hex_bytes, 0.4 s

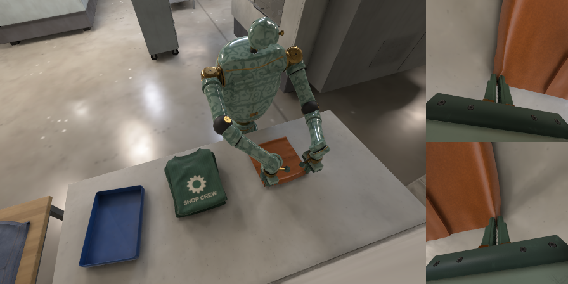R 224 1026 487, 1 100 -2, 28 -2 -96, 5. L 458 1025 556, 1 100 -2, -29 2 96, 5. Base. Camera 1853, -6 79 61, 100 7 0

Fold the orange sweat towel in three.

80675D6E47838057FEF407F889F6E28807F0801F26800800800
